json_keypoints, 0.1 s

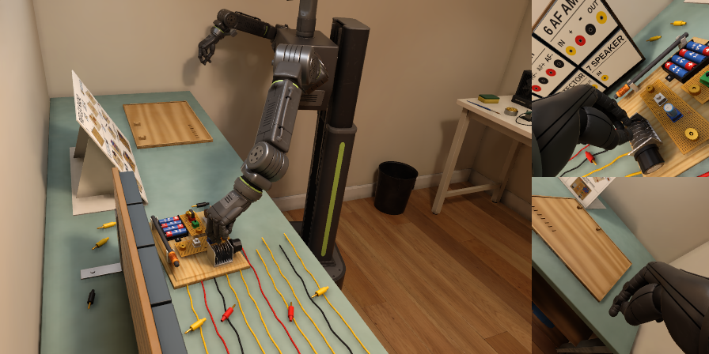R 379 -360 182, 0 0 -100, 91 42 0, 0, tips 7 46 97, 16 27 97, 7 48 107, -8 35 50, -18 34 45. L 363 741 83, 0 0 -100, -93 -36 0, 4, tips 13 -31 105, 20 -47 105, 6 -47 105, -8 -34 55, -18 -33 50. Base. Camera 412 1535 679, -15 -86 -48, -99 13 8
{"right": {"points": [378.8, -359.7, 301.6, 369.7, -363.7, 181.6, 387.9, -355.3, 181.6], "thumb": [7.2, 46.5, 96.8], "index": [15.8, 27.1, 96.8], "middle": [7.0, 47.8, 106.9], "ring": [-8.4, 35.0, 49.6], "little": [-18.2, 34.3, 44.8]}, "left": {"points": [363.2, 741.1, 203.0, 351.5, 736.6, 83.0, 373.7, 745.1, 82.9], "thumb": [13.3, -31.0, 104.7], "index": [19.6, -47.1, 105.4], "middle": [5.8, -47.4, 105.3], "ring": [-8.1, -34.0, 55.1], "little": [-17.8, -33.0, 49.9]}, "base": [0.0, 0.0, 0.000]}

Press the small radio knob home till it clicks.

{"right": {"points": [379.2, -359.3, 301.4, 370.1, -363.2, 181.4, 388.2, -354.8, 181.4], "thumb": [13.2, 65.5, 82.9], "index": [15.8, 26.1, 95.8], "middle": [3.0, 27.8, 93.9], "ring": [-8.3, 35.9, 47.6], "little": [-18.0, 34.8, 43.9]}, "left": {"points": [363.7, 741.4, 202.5, 352.5, 737.0, 82.6, 373.8, 745.2, 82.5], "thumb": [12.4, -32.0, 104.7], "little": [-17.7, -33.0, 49.2]}}
